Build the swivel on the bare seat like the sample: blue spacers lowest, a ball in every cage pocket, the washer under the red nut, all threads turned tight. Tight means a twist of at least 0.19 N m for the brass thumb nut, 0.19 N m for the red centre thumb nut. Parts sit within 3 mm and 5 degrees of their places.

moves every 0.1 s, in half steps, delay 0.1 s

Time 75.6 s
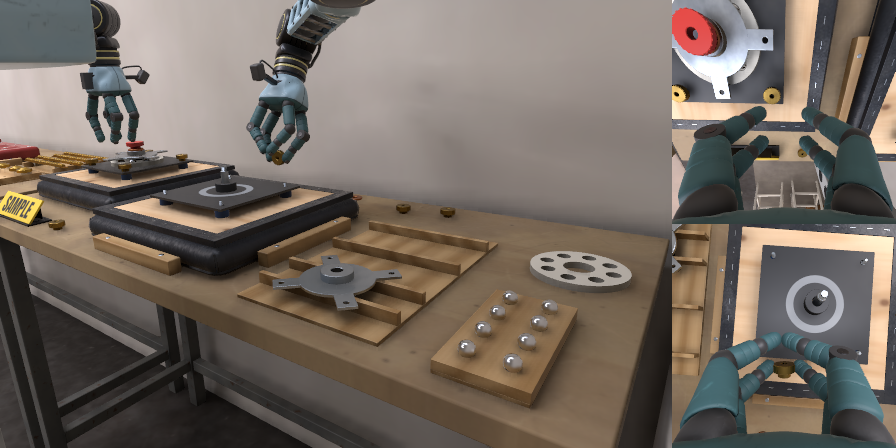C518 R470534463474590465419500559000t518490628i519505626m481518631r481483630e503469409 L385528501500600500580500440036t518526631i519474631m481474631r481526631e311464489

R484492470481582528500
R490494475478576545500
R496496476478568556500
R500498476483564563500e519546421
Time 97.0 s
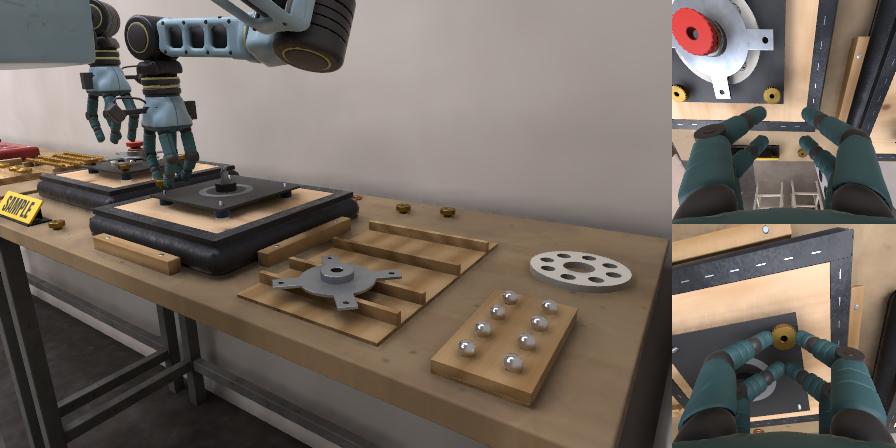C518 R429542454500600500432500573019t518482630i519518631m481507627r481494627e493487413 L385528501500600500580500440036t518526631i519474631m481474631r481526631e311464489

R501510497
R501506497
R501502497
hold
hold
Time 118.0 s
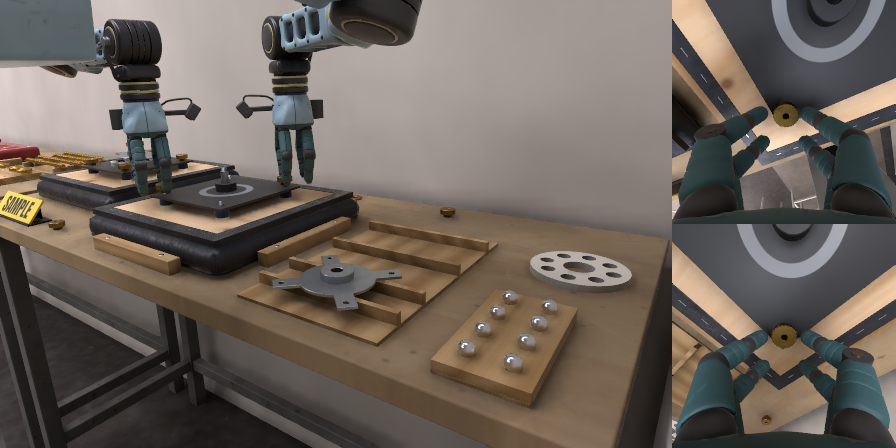C518 R480543460500600500458500591033t519476631i519525631m481525631r481475631e510480391 L422543449500600500563500422033t518525631i519475631m481476631r481525631e365488499

R482498513499364498500 L516500489499364498500
R480498509499364498500 L520498494499364498500
R477498506500364500500e498482518 L519498496500364500500
R478500500500364500500 L520500501502366499500
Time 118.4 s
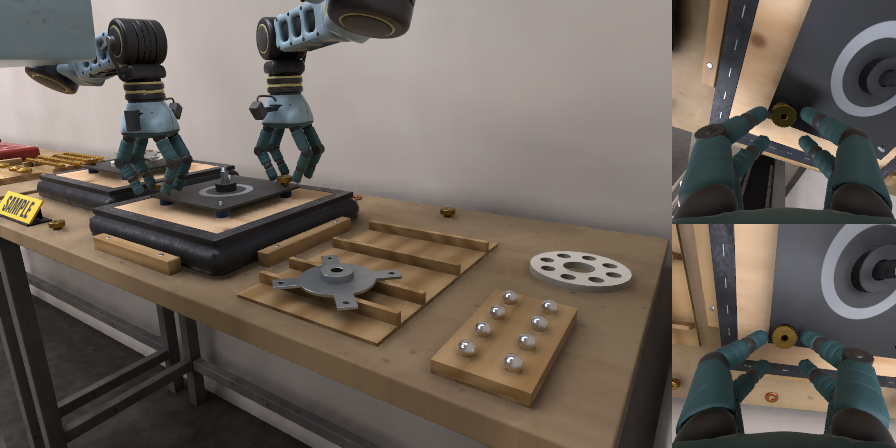C518 R477543463501600500407501538033t519476631i519525631m481525631r481475631e510479394 L425543447500600500599500486033t518525631i519475631m481476631r481525631e366494495

R478500496500364500500 L519500506502364499500e506522484
R479498490499364498500 L517500510502364499500e503512491
R479498488499364498500 L512500514500364500500e503498501
R484498484499366498500 L510500518500366500500e497502499
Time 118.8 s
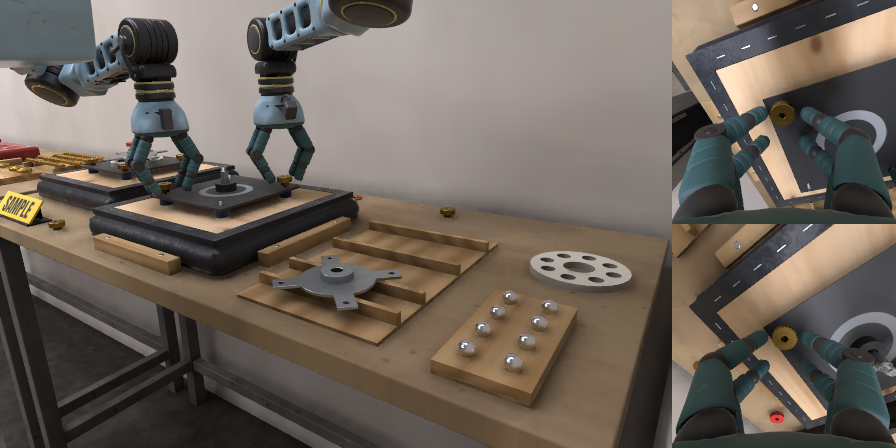C518 R474543462500600500411501454033t519476631i519525631m481525631r481475631e510476396 L428543448500600500575500566033t518525631i519475631m481476631r481525631e367499492

R486500480500366500500 L506498520500366500500e495498503
R492500478500364500500 L501498519502364499500e489506498
R494498477500364500500 L496498519502364499500e483516493
R497498482499394498500 L496500515500394500500
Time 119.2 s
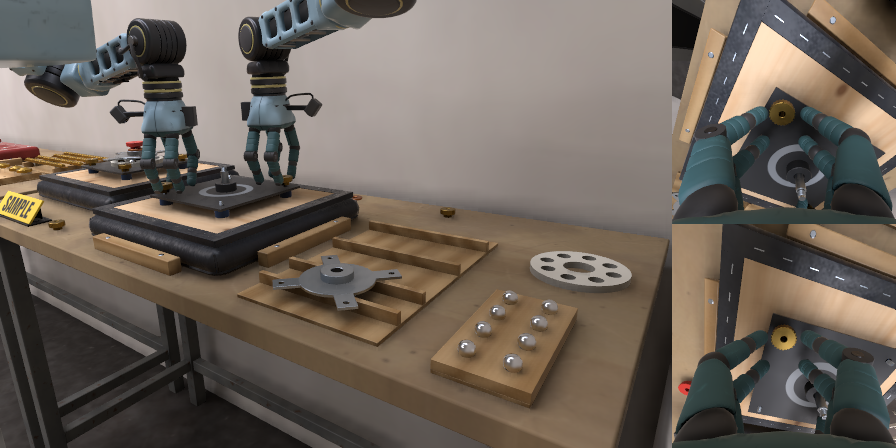C518 R471543459500600501488501401033t519476631i519525631m481525631r481475631e511472395 L430543453500600501488499599033t518525631i519475631m481476631r481525631e365500491

R498498490499442498500 L496500508500440500500
hold
R499500498500496500500
hold
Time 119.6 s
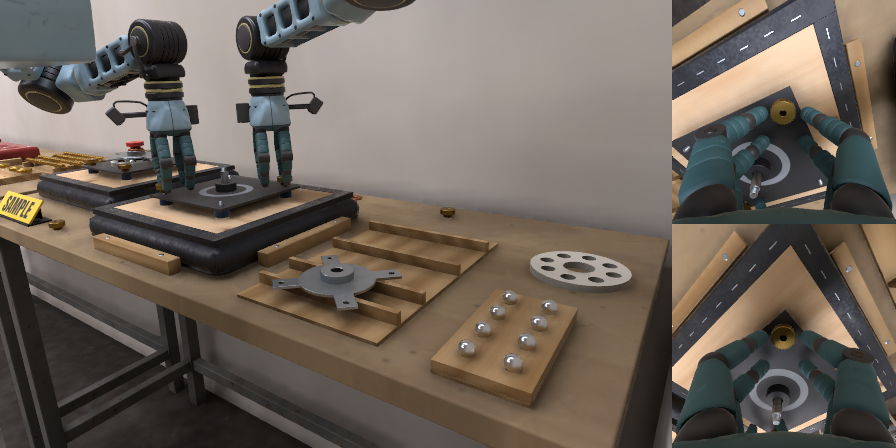C518 R471543457501600500524500403033t519476631i519525631m481525631r481475631e512472395 L429543454500600500453500588033t518525631i519475631m481476631r481525631e364502490

hold
hold
R498498501500516500500t500507500i500493500m500493500r500507500 L499500496499516498500t500493500i500506500m500507500r500493500
R496500505498536501500t500512500i500489500m500488500r500512500 L502500492499536498500t500488500i500511500m500512500r500488500
R498500511498572501500t500512500i500488500m500488500 L501500487499572498500t500488500i500511500m500512500r500488500
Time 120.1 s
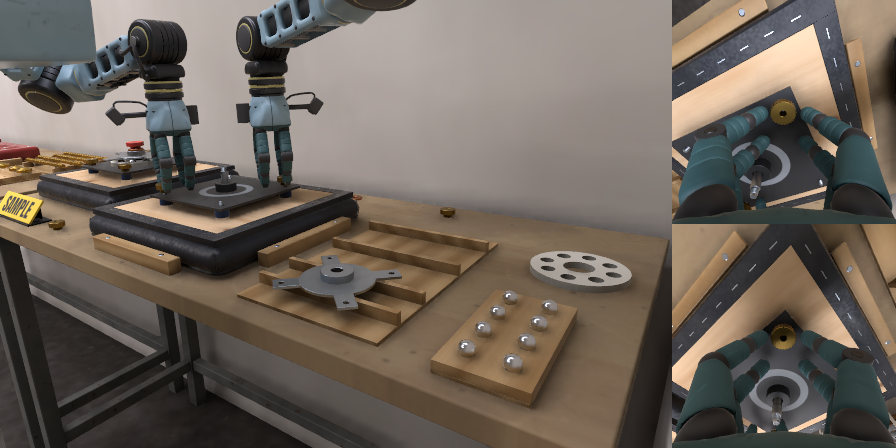C518 R471543458501600500518500402028t519479631i519523631m481522631r481478631e511472395 L429543454500600500458500591028t518522631i519478631m481478631r481522631e364501491

R500502514500604500500t500501500i500495500m500498500r500504500 L502500482500604500500t500498499i500502499m500502499r500497499
R504502517500624500500t500506496i500490495m500492496r500508496 L498500480500622500500t500493496i500513495m500509495r500490495
R509504516500630500500t500514493i500478490m500483491r500517491e492510510 L497500478500628500500t500486492i500524488m500519489r500481489
R510502515500630500500t500520490i500472485m500475486r500524486 L491500480502630499500t500481491i500529485m500524486r500476486
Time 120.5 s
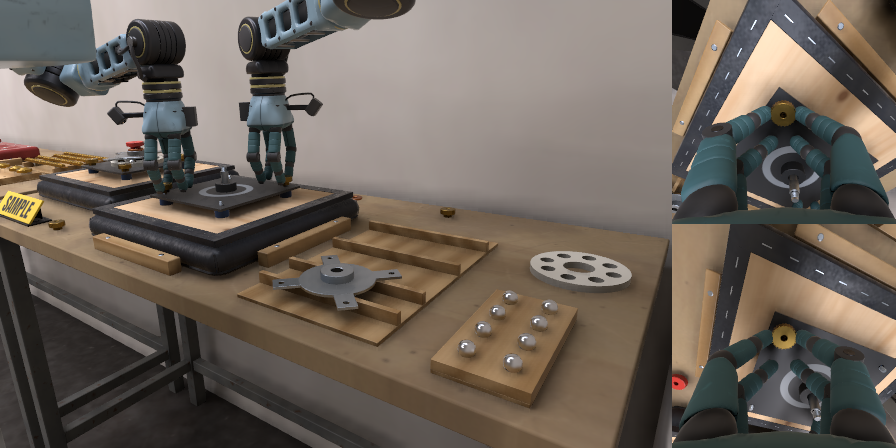C518 R471543460500600500465500406020t519482632i519518631m481514631r481486630e510474396 L430543451500600500511500599020t518517631i519481631m481486630r481514630e366498493

R514500513500632500500m500481489r500518489 L487498482502630499500m500518490r500482490
R517500507500632500500t500521491i500471485m500484491r500516491 L484498484500630500500t500481492i500530485m500516492r500484492
R518498505500632500500 L481498486500630500500
R520498501499632498500 L480498492500630500500
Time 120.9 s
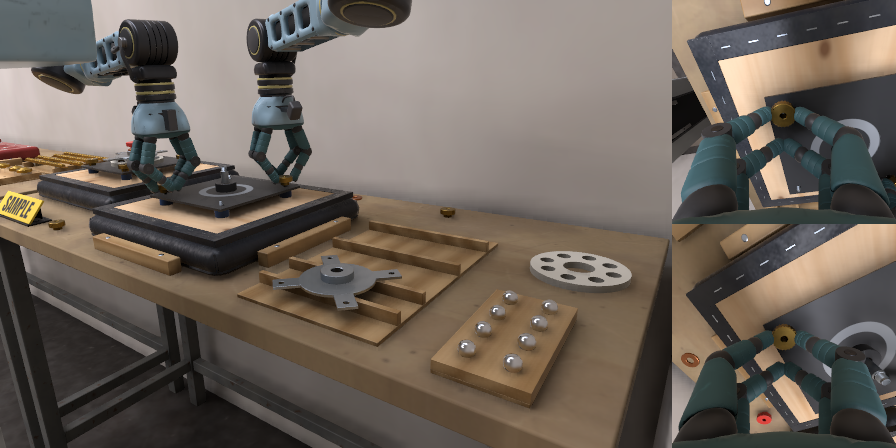C518 R474543463500600499407499462018t519484630i519517630m481505626r481495626e509476397 L428544448501600500580499560018t519516630i519482630m481495626r481505626e369492496

R519500496499632498500 L478498496500630500500r500484491
R519500492502632499500e504508485 L477498502501630502500
R516500489502632499500 L477498506502630499500
R514498485500632500500 L480498509502630499500
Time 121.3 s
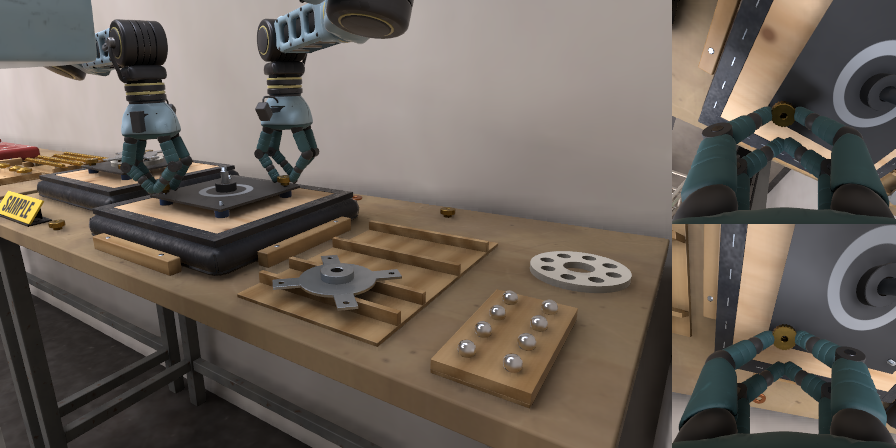C518 R478543463499600499410500544017t519484630i519518630m481505626r481495626e510479394 L424544447500600500598500482018t519516630i519483630m481495627r481506627e369486499

R510500483500630500500 L482498513500632500500
R506500481500630500500 L485498517501630502500
R502500479500632500500e504512478 L489498520500630500500
R500500478500632500500 L492498520502630499500
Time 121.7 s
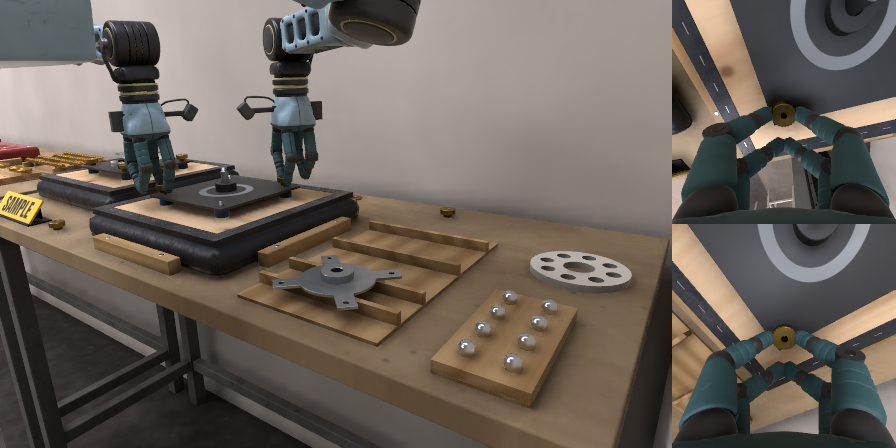C518 R480543460499600500471500596017t519484630i519517630m481505626r481495626e511482390 L421544449500600500553500415018t519516630i519483630m481495627r481506627e367479502

R495500479500632500500 L498498521502630499500
R491500480500632500500 L502498520502630499500
R487500482498632501500 L506498520500630500500
R485500486498632501500e494518492 L511498519500630500500e511462505
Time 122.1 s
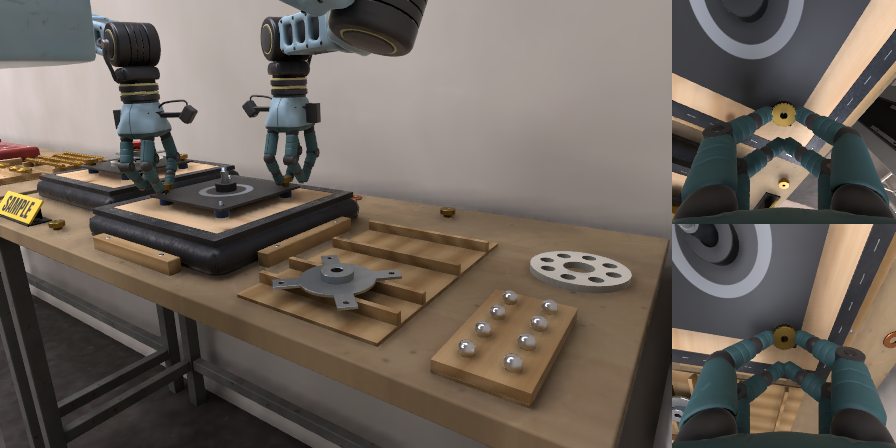C518 R479543456499600501552500586017t519484630i519517630m481505626r481495626e511484386 L421544453501600500473500404018t519517630i519483630m481495627r481506627e366473504

R482500488500632500500 L514498517500630500500
R480500492500632500500 L516498513502630499500
R481500496500632500500 L518498509502630499500
R480500502500632500500 L521498505502630499500
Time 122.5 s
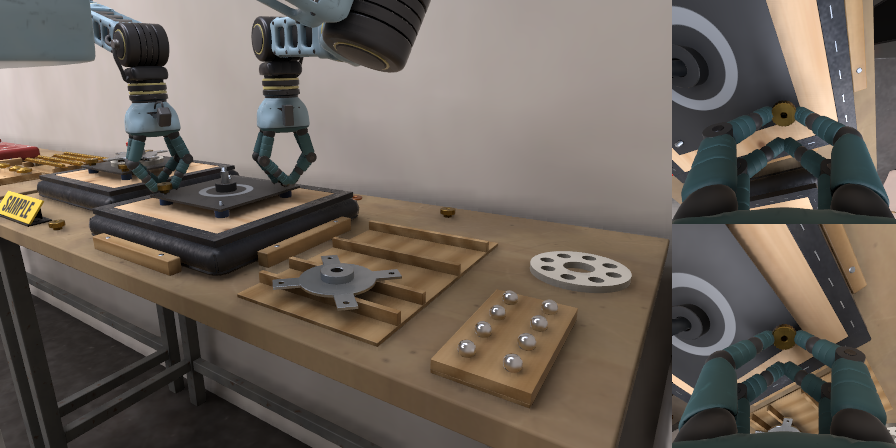C518 R476544454500600501598500519018t519484630i519517630m481505626r481495626e509488384 L423544456500600499411500454018t519516630i519483630m481495627r481506627e368467505

R481500504500624500500e482524510 L520498501502624499500
R487500502500586500500 L514498500500586500500
R493500500500542500500
hold
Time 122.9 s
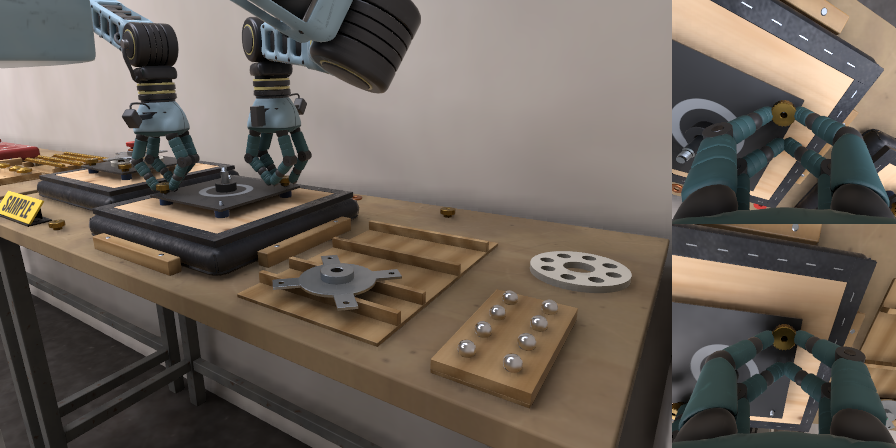C518 R473544455500600501585500448018t519484630i519517630m481505626r481495626e506493386 L426544456500600500404501526018t519516630i519483630m481495627r481506627e372463504

hold
L500498500
R501500497498496501500t500515494i500477490m500488494r500512494 L500498500502496499500t500486494i501523489m500512493r500488493
R502500496498484501500t500505498i500492497m500496498r500504498 L498498501502484499500t500495498i500508497m500504498r500496498
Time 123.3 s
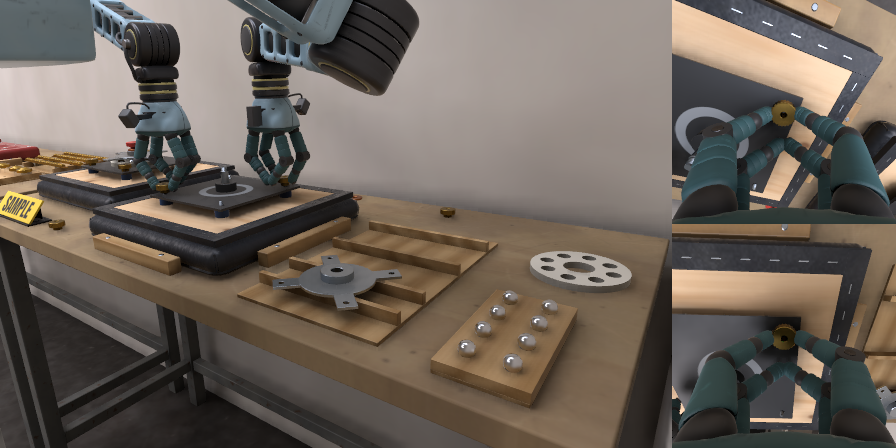C518 R473544455500600501582500443018t519484630i519517630m481505626r481495626e506493386 L426544456500600499405500531018t519516630i519483630m481495627r481506627e373463504

R505500494499464498500t500499500i500501500m500501500r500499500 L494498502500464500500t500501500i500499500m500499500r500501500
R512500492500428500500t500497500i500503500m500503500r500497500 L490498502500428500500t500503500i500497500m500497500r500503500
R517500493500396500500t500496500i500505500m500505500r500495500 L483498500500396500500t500505500i500495500m500495500r500505500
R519500496500376500500t500494500i500508500m500512502r500488502 L481498494500378500500t500507500i500493500m500487502r500512502
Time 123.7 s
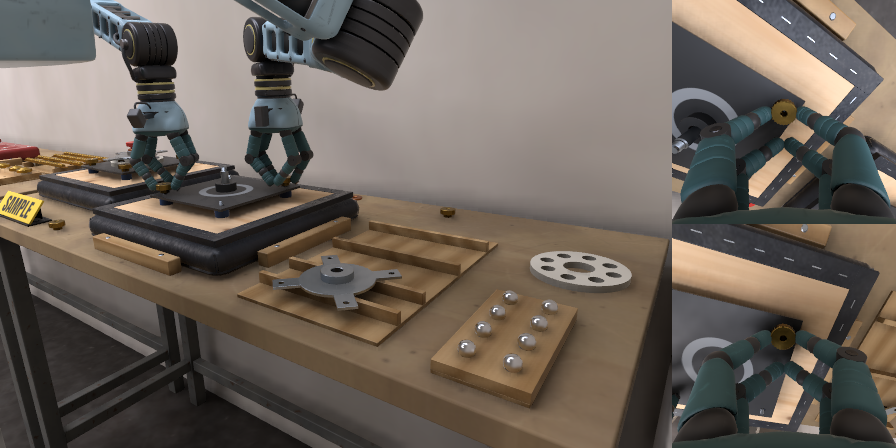C518 R474544454500600500595500470023t519480631i519519631m481508627r481492627e507492385 L425544457500600500400500502023t519519630i519480631m481493627r481508627e371464504

R519498499500370500500t500494500i500505500m500513503r500487503e516468501 L480500489500372500500t500507500m500486503r500513503
R518498505500368500500m500512503r500488503 L481500486500370500500t500504500i500498500m500488503r500512503
R517498507498368501500t500499501m500508503r500492503 L483500485500370500500t500500501m500492502r500508502
R515500511498368501500m500505502r500495502 L486500483500370500500m500495502
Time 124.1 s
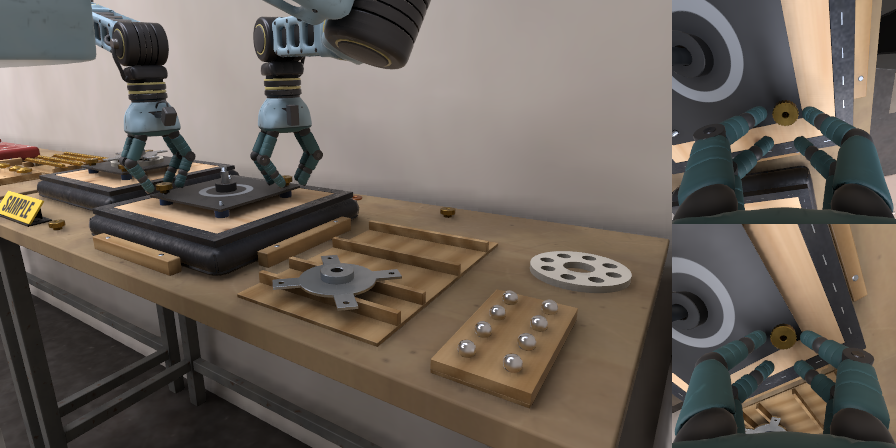C518 R478544454500600500587500549035t519474631i519525631m481520630r481480629e510487385 L422544455500600500429500429036t519526631i519475631m481479630r481520630e368468505

R511498516500368500500t500502500m500503501r500497501 L491500480500370500500r500503501e499526496
R508498519500368500500 L495500479500370500500
R504498519500368500500e502478523 L500500478502370499500
R499498520500368500500m500501500e500478524 L504500478500370500500
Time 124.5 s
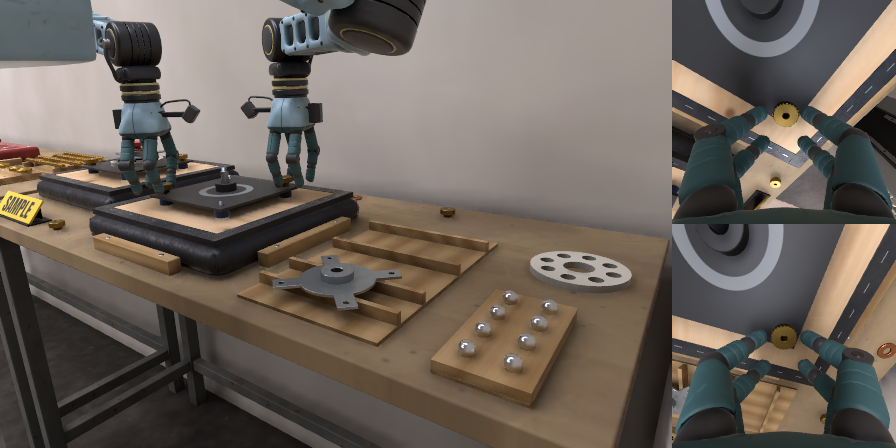C518 R480544457500600499522501598033t519475631i519525631m481524631r481476631e511484387 L421544452500600500504500400034t519525631i519475631m481476631r481524631e367473504

R496498519502368499500r500499500e499480523 L507498478499370498500
R491498518500368500500e496486522 L511498480499370498500
R487498516500368500500e494488523 L513500484502370499500
R484500511500368500500e496486522 L516500489502370499500
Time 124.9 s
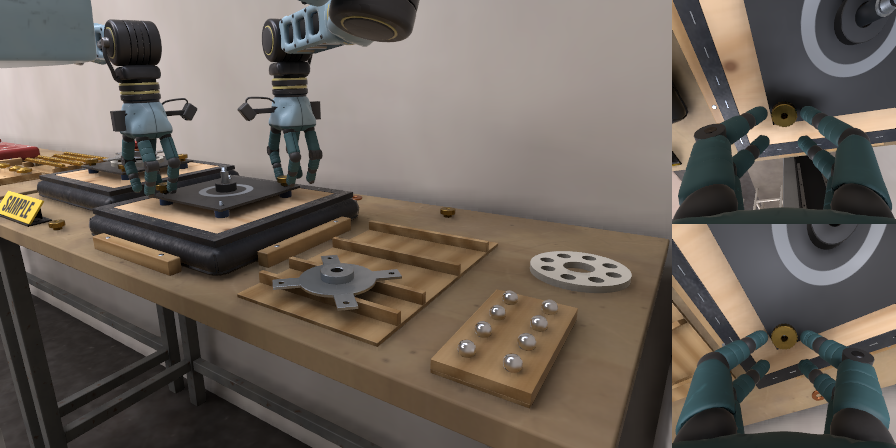C518 R479544461500600499442500581033t519476631i519525631m481525631r481475631e510480391 L422543448500600500576500435033t519525631i519475631m481475631r481524631e368480502

R481500508500368500500 L519500492500370500500
R479498505500368500500 L519498496499372498500
R478498503500368500500 L520500501500372500500
R477498499501368502500 L518500505502370499500
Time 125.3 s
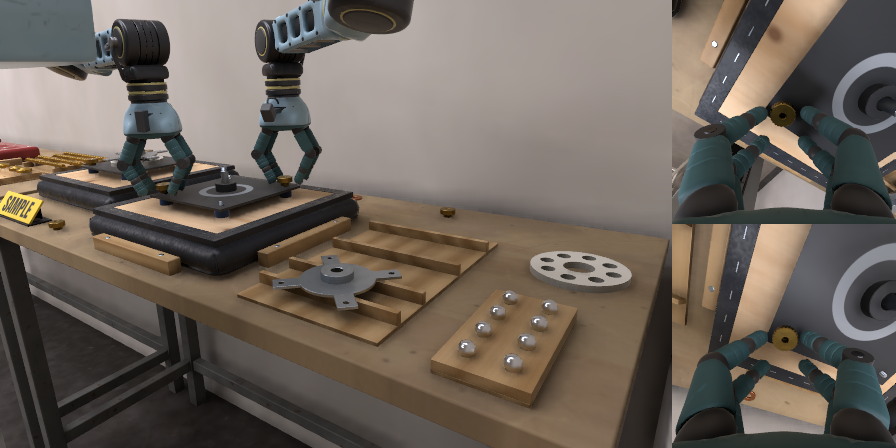C518 R476544463500600499401500511033t519476631i519525631m481525631r481475631e510478395 L426543447500600500599500511033t519525631i519475631m481475631r481524631e369487499

R478500493500368500500 L516500509502370499500
R479500488500368500500e502484506 L514498513501370497500
R483498485500368500500e502484503 L510498515499370498500
R486498483500368500500e504482499 L507500517500370500500
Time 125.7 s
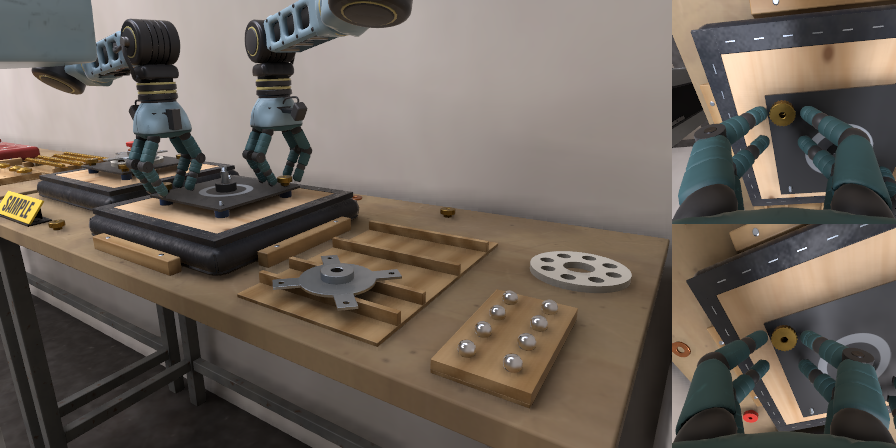C518 R472544462500600500425500434033t519476631i519525631m481525631r481475631e510476397 L429543449500600500559499581033t519525631i519475631m481475631r481524631e369493495

R491498480500368500500e507484495 L504500519500370500500
R494498477500368500500e507486493 L501500519502372499500
R497500478498376501500e508490490 L497500517502378499500
R500498486498416501500e505490494 L495500511502416499500
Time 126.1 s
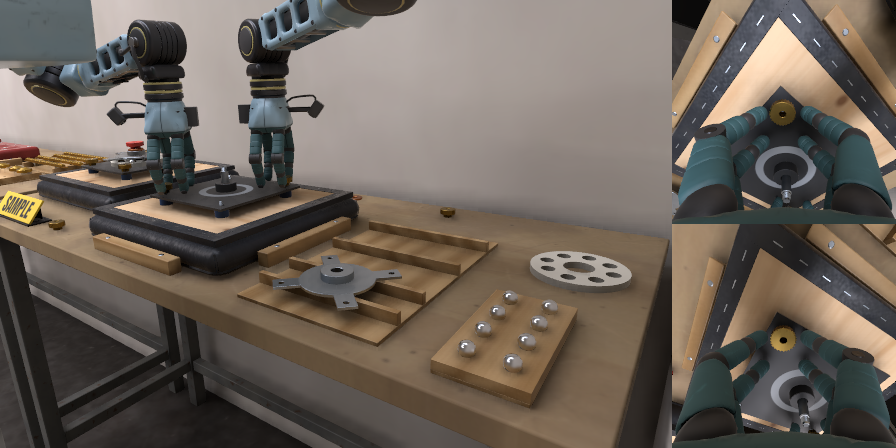C518 R471544458500600500499500400033t519476631i519525631m481525631r481475631e511473396 L430543453500600500481500598033t519525631i519475631m481476631r481524631e366499492

R499500491500460500500 L496500505
R498498497500488500500 L498500501500490500500
hold
L499498498500500500500
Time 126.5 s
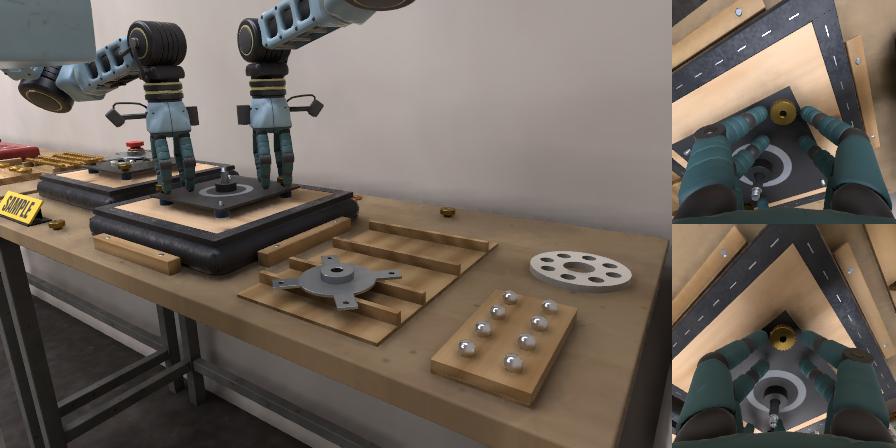C518 R471544457500600499526499404033t519476631i519525631m481525631r481475631e512472395 L429544454500600501456499590033t519525631i519475631m481476631r481524631e364501491

L499498498
hold
R500500500500504500500t500506500i500495500m500494500r500505500 L499500498500502500500t500493500i500505500m500506500r500494500
R499500503502516499500t500512500i500489500m500488500r500511500 L499500496499516498500t500487500i500511500m500512500r500488500
R497500507503536501500m500488500r500511500 L499500491499536498500t500487499i500511500m500512500
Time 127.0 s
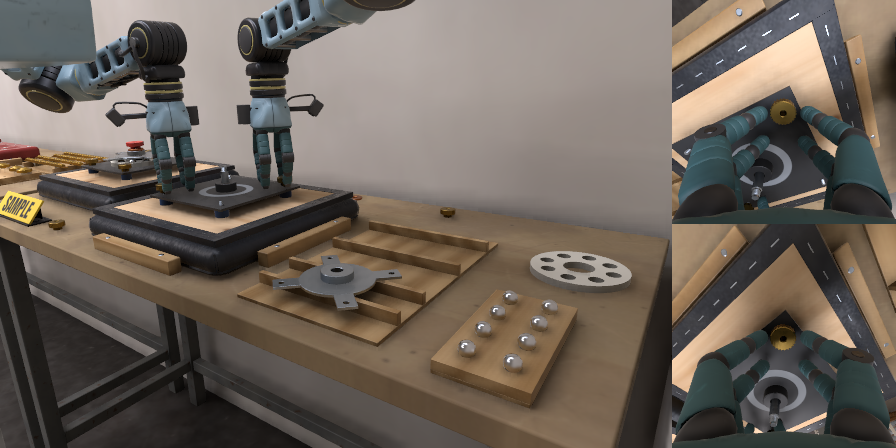C518 R471544457500600499526499403032t519477631i519524631m481524631r481476631e511472395 L430544454500600501456499590032t519524632i519476631m481476631r481524631e364501491

R497498509503570501500t500502500m500496500 L500498486500570500500t500494499i500510500m500506500r500495500
R499500513501604502500t500504497i500493497m500495497r500505497 L501500480500602500500t499500499i500499500m500505500r500495500
R503500515500624500500t500511494i500481491m500486492r500514492 L498500477500622500500t500490496i500513495m500510496r500490496
R505500518500630500500t500520491i500473486m500476486r500523487e492510510 L492500478500628500500t500481492i500523489m500520489r500480490
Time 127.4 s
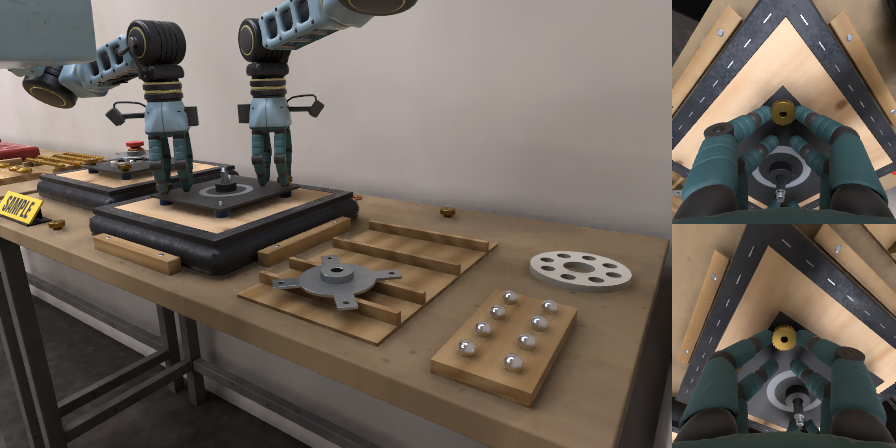C518 R471544459500600500487500401021t519482631i519519631m481514631r481486630e511473395 L430544452501600500493500600021t519518632i519481632m481486631r481514631e366499492

R510498518500632500500r500519489 L489498481500630500500t500476489i500531484m500526484r500474485
R515498514500632500500t500520491i500472486m500484491r500515492 L485498481500630500500i500531484m500520487r500480487
R516498509500632500500 L481498484500630500500
R516498506502632499500t500519492 L479498488500630500500r500481489
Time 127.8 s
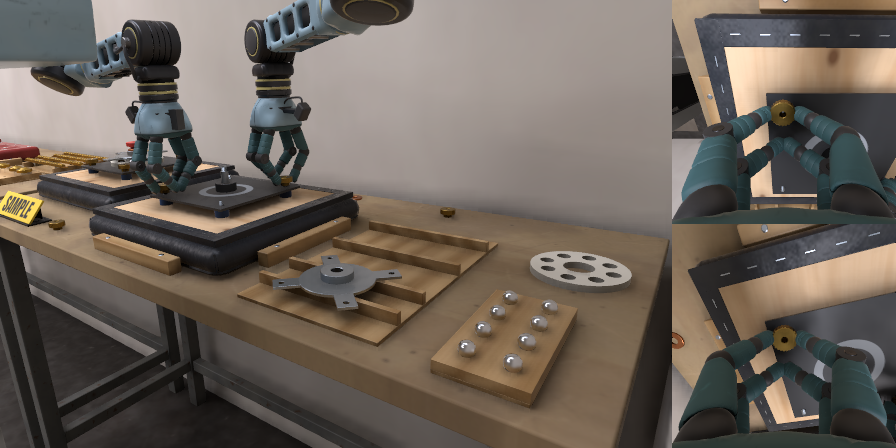C518 R473544462500600500418500443018t519484630i519518630m481505626r481494626e510476396 L429544448501600500568500573018t519516631i519482631m481495627r481505628e368493496

R518498502502634499500 L477498492500630500500
R519498499502634499500e502510489 L476498497500628500500
R518498495500632500500e502508489 L477498502500628500500
R518498490500632500500e503510486 L477498506500630500500
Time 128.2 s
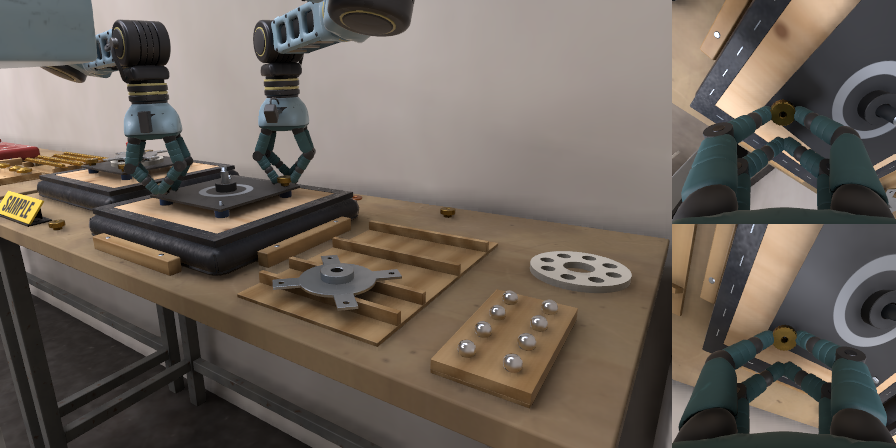C518 R477544463500600501403500523018t519484630i519518630m481505626r481494626e510478394 L425544447500600500600500500018t519516631i519482631m481495627r481505628e369487499

R514498485500632500500e504512481 L479498512500630500500
R510498483500632500500e504514481 L481498515500630500500
R506498481500632500500e504514481 L485500517502628499500
R504498481500632500500 L489500520502628499500
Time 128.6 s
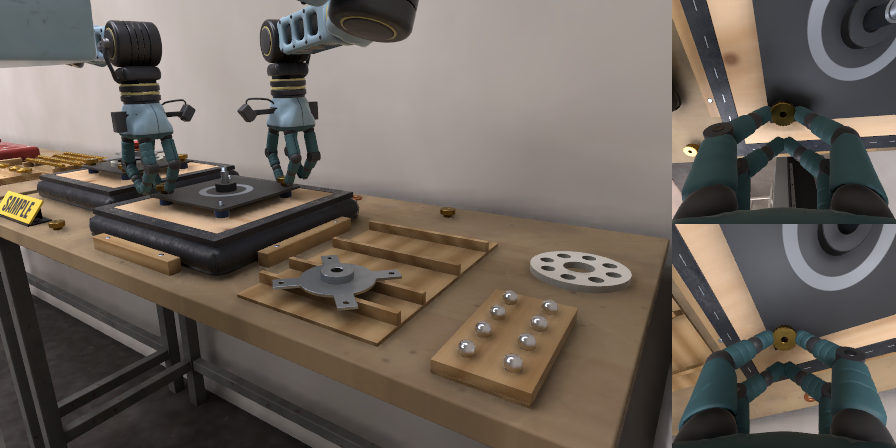C518 R479544461500600500452500588018t519484630i519518630m481505626r481494626e510481391 L422544448500600499568499426018t519516631i519482631m481495627r481505628e368480502

R501498480500632500500 L493498522502630499500
R496498481500632500500 L497498524500630500500
R492498481500634500500 L503498522500630500500
R487498482500634500500e495518486 L508498522500628500500
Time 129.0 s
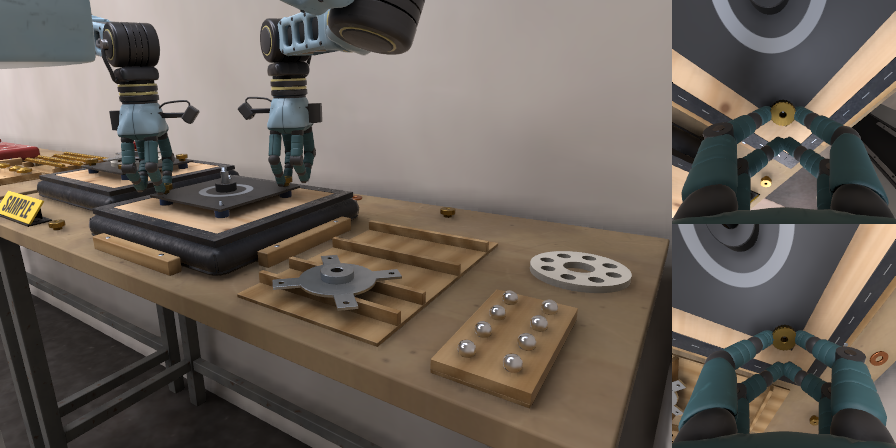C518 R480544457500600500533500595018t519483630i519517630m481505626r481494626e511484387 L420544452500600500492500400018t519516631i519482631m481495627r481505628e366474504

R485500486500634500500e495518489 L511498519502628499500
R482500488500632500500e493520493 L516498516502630499500
R480498492500632500500e489524498 L518498512502630499500
R481498496500632500500e486526500 L520500508500630500500
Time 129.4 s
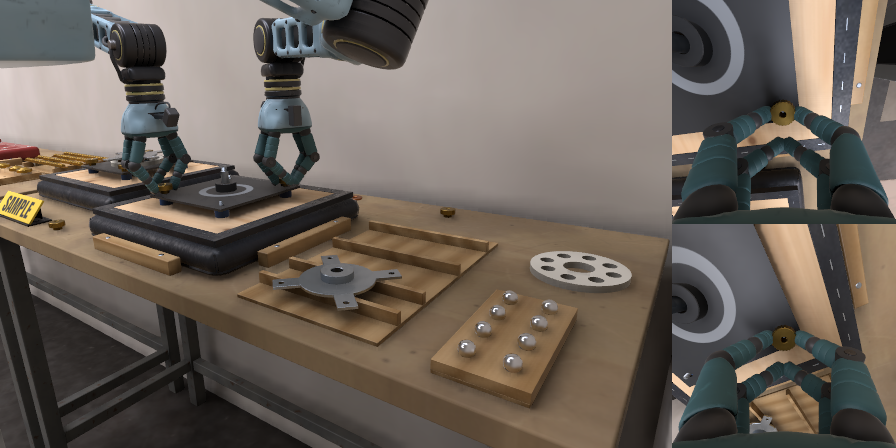C518 R477544454500600499592500538018t519483630i519517630m481505626r481494626e509488385 L422544455500600500422500438018t519516631i519482631m481495627r481505628e368468505

R480498499502634499500e483528504 L522498504500630500500
R481500504502626499500e482528505 L522498500500622500500
R487500502500586500500e486520505 L515498497500584500500
R493498500501542502500e494508502 L508498497t500478490i499531483
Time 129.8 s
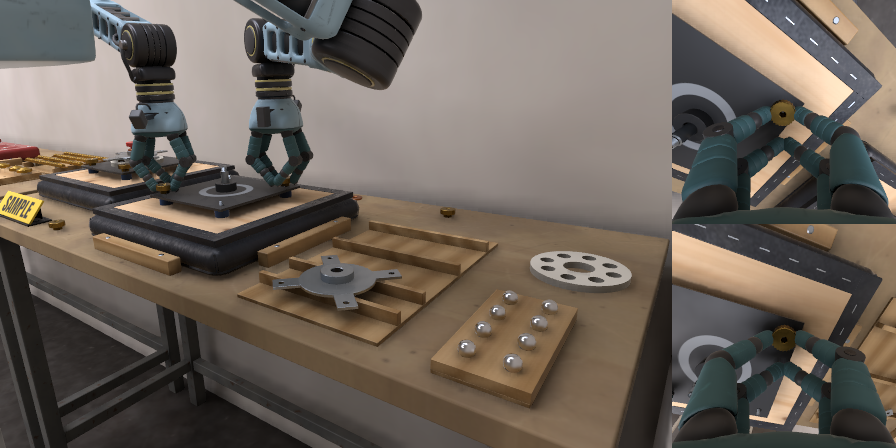C518 R473544455500600500591500458018t519483630i519517630m481505626r481494626e507493386 L425544456500600500401500514018t519516631i519482631m481495627r481505628e372464504

hold
hold
hold
R501498494499484498500t500515494i500478490m500488494r500512494 L499498498502484499500t500483494i499524489m500515492r500486492
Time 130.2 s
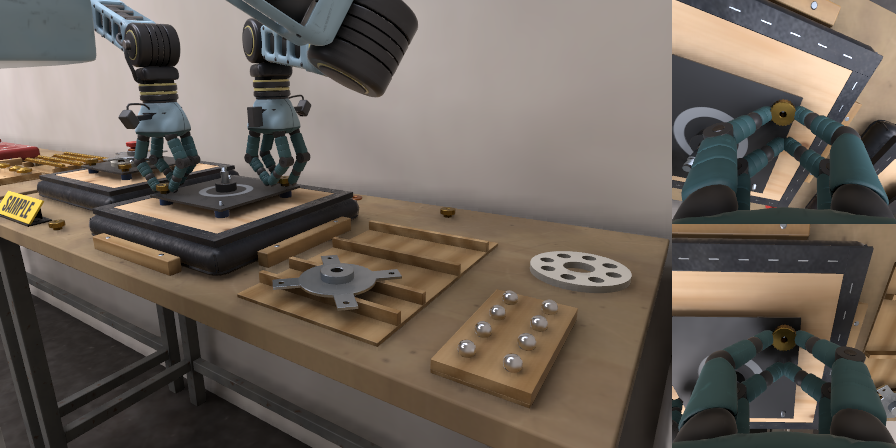C518 R473544455500600500581500442018t519483630i519517630m481505626r481494626e506494386 L426544456500600500405500532018t519516631i519482631m481495627r481505628e373463504

R504498492499464498500t500505498i500492497m500496498r500504498 L496498498501464497500t500494498i500509497m500505497r500495497
R512498492499428498500t500499500i500501500m500501500r500499500 L490498500499428498500t500501500i500499500m500499500r500501500
R516498491500396500500t500497500i500503500m500503500r500497500 L484498499499396498500t500503499i500496500m500497500r500503500
R520498494500376500500t500495500i500505500m500505500r500495500 L481498494500376500500t500504499i500495500m500495500r500505500
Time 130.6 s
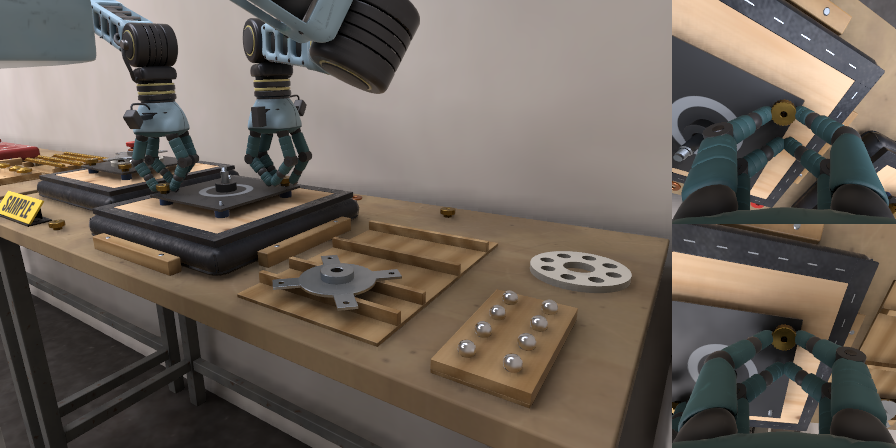C518 R474544454500600499592499460020t519482630i519518630m481506626r481493626e507492386 L426544456501600500401501512020t519518632i519482631m481494628r481506628e372464504

R520498498500370500500t499494500i500507500m500512502r500489502e518470497 L480500489500370500500t500508499i500491500m500487502r500513502
R519498504500368500500t499493500m500513503r500487503e515468504 L481500486500370500500t500507500i500495500m500486503r500514503
R517498507500368500500t499497501i500502501m500512504r500488504 L484500484500370500500t500504500i500498500m500487503r500512503
R515498511500368500500m500508503r500492503 L487500482499370498500t500500501r500508502
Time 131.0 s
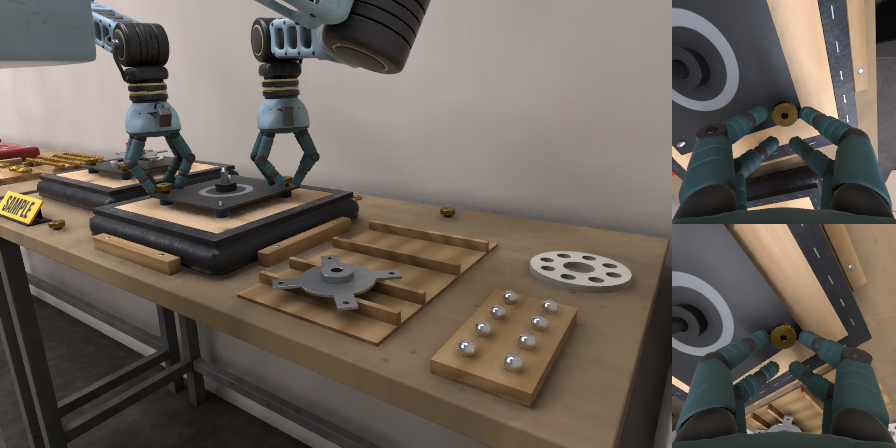C518 R477544454501600500592500538033t519476631i519524631m481515628r481485628e510487385 L422544455501600500422501437034t519525631i519474631m481484629r481516629e368468505

R512498514500368500500t500501500m500505502r500495502 L491500480499370498500t500498500e497526495
R510498518500368500500m500503501r500497501 L495500479500370500500m500497500
R504500519500368500500 L497498478500370500500
R499498520500368500500 L502500479500370500500m500499500r500501500
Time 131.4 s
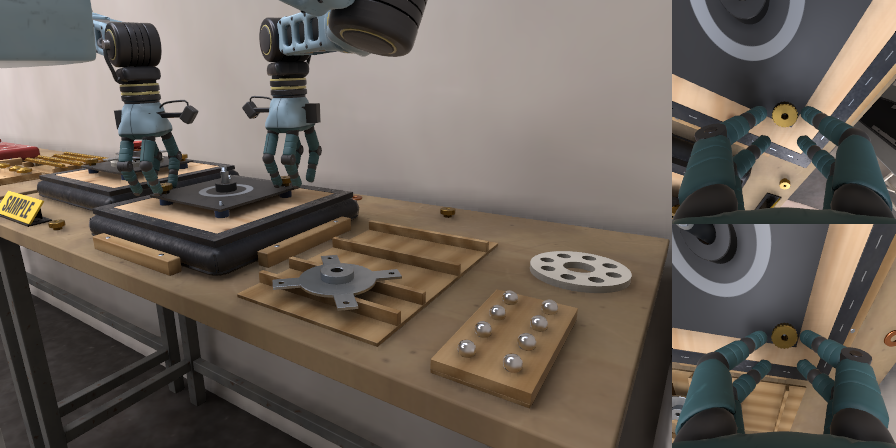C518 R480544457500600500533500594033t518475631i519524631m481523631r481477631e511484387 L421544452501600500493500400034t519525631i519475631m481477631r481523631e367473504

R495498521499366498500m500501500e498480526 L507500478499370498500
R491498518499368498500e497480527 L511500480499370498500
R487498516500368500500e497482524 L513498484499370498500
R485500513500368500500e496486522 L516500489500370500500
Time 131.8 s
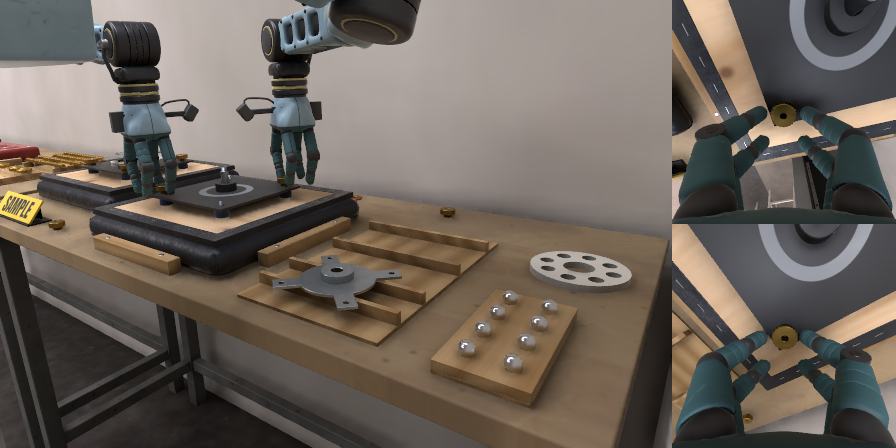C518 R480544461501600500452500588033t518475631i519524631m481524631r481476631e510480391 L422544448501600500569500427033t519524631i519475631m481475631r481524631e368480501

R482498510500368500500e496486519 L519500492500370500500
R480498506499368498500e495486521 L519500496500370500500
R478498500499368498500 L517498500499370498500
R476498497500368500500 L518500505499370498500
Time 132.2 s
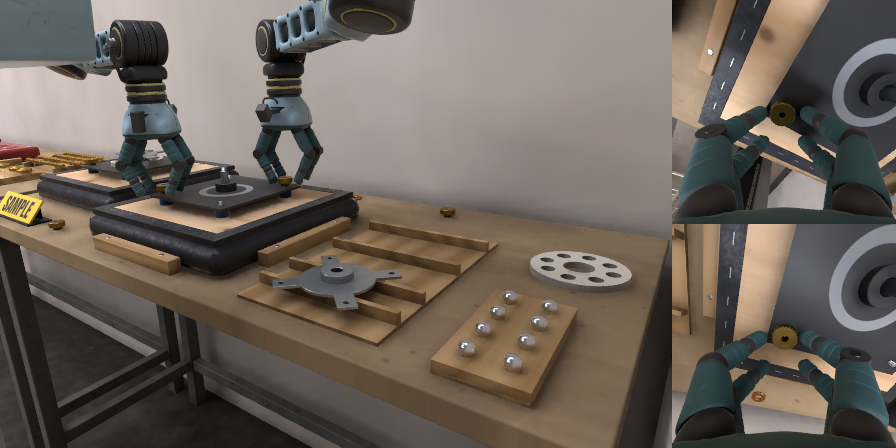C518 R477544463500600500403500523033t518475631i519524631m481524631r481476631e510478395 L426544447500600500600500501033t519524631i519475631m481475631r481524631e369487498

R477500494500368500500 L517500507500372500500
R480500489500368500500 L515500511500372500500
R483498485499368498500 L512498514500370500500
R487498482499368498500e504482502 L507500517500370500500
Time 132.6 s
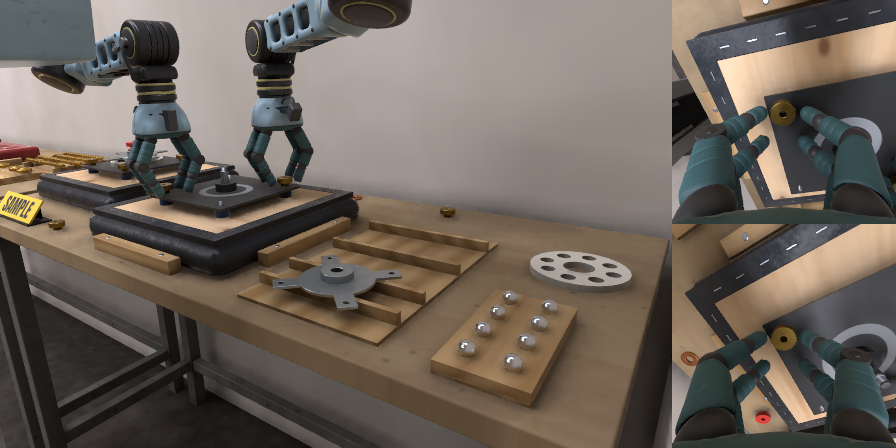C518 R473544462500600500418500443033t518475631i519524631m481524631r481476631e510476396 L429544448500600500568500574033t519524631i519475631m481475631r481524631e369494495

R488498479500368500500e506480498 L504500519502370499500
R492500478500368500500 L499500520502372499500
R497500478500376500500 L495498518500378500500
R500498486500414500500 L495500511500416500500
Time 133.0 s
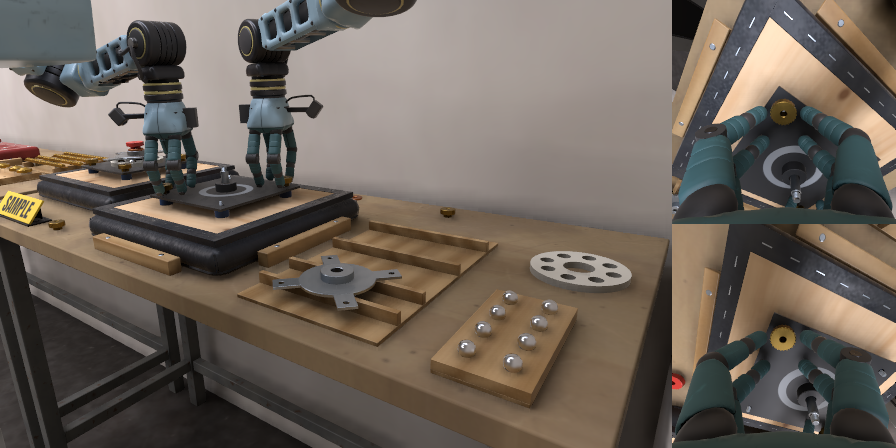C518 R471544459500600500487500401033t518475631i519524631m481524631r481476631e511473395 L430544452500600500492500600033t519524631i519475631m481475631r481524631e366499492

L496500505
hold
hold
hold
